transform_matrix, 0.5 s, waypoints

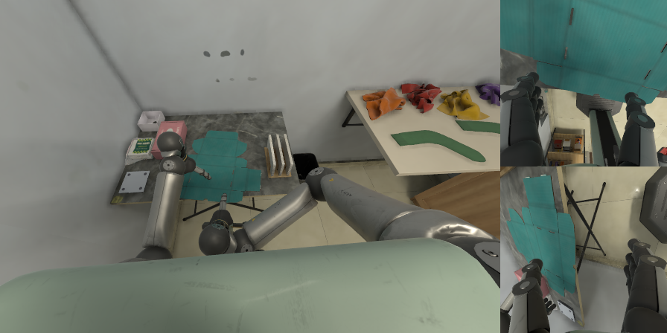R 328 77 99, 53 -1 -85, -85 2 -53, 126, tips 0 -75 145, 23 74 147, 0 74 147, -23 74 147. L 501 226 106, 0 0 -100, 0 -100 0, 126, tips 0 76 145, 23 -74 147, 0 -74 147, -23 -74 147. Camera 124 -4 753, 54 -4 -84, -8 -100 0
right matrix: -0.024 -0.851 0.525 0.328 -1.000 0.020 -0.012 0.077 -0.001 -0.526 -0.851 0.099; gripper: 0.126; thumb: 0.000 -0.075 0.145; index: 0.023 0.074 0.147; middle: 0.000 0.074 0.147; ring: -0.023 0.074 0.147
left matrix: 1.000 0.000 -0.002 0.501 0.000 -1.000 -0.001 0.226 -0.002 0.001 -1.000 0.106; gripper: 0.126; thumb: 0.000 0.076 0.145; index: 0.023 -0.074 0.147; middle: 0.000 -0.074 0.147; ring: -0.023 -0.074 0.147

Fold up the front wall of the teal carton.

right matrix: -0.024 -0.850 0.526 0.328 -1.000 0.021 -0.011 0.077 -0.001 -0.526 -0.850 0.064; gripper: 0.098; thumb: 0.000 -0.059 0.145; index: 0.023 0.054 0.147; middle: 0.000 0.054 0.147; ring: -0.023 0.054 0.147
left matrix: 1.000 -0.001 -0.002 0.501 -0.001 -1.000 0.001 0.226 -0.002 -0.001 -1.000 0.106
